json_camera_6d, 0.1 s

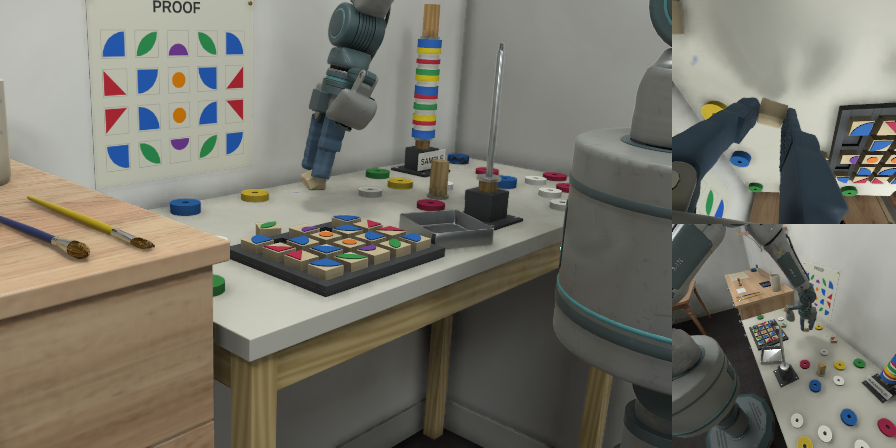R -27 -93 1308, -25 95 18, 39 27 -88, 32. Base. Camera 348, 4 -96 -28
{"arm": {"position": [-0.027, -0.093, 1.308], "rotation": [0.884, 0.151, 0.442, 0.394, 0.267, -0.879], "gripper": 0.032}, "base": [0.000, 0.000, 0.000]}

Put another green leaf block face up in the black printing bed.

{"arm": {"position": [-0.031, -0.092, 1.307], "rotation": [0.891, -0.014, 0.455, 0.442, 0.264, -0.857], "gripper": 0.001}, "base": [0.000, 0.000, 0.000]}
